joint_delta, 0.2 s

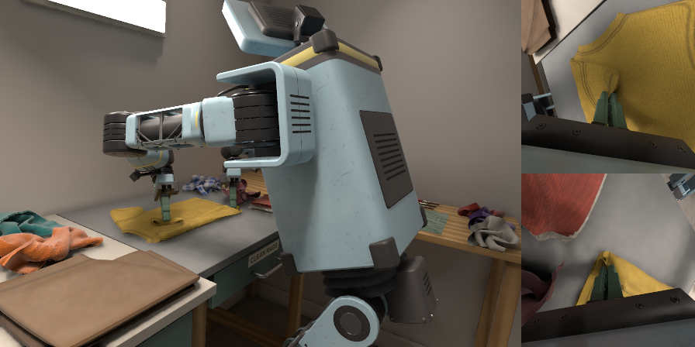R joints 99 41 -95 104 102 -73 12, 403 -126 846, -33 29 -90, -65 62 44, 3. L joints 104 15 -102 73 102 -104 -61, 450 131 847, -50 28 -82, 71 -41 -57, 4. Torso joints 435. Base. Camera -320 769 1192, 55 -81 -19, -82 -58 7

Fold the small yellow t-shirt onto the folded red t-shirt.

R506504499509487501507527 L504500502503495504503526 B500500500
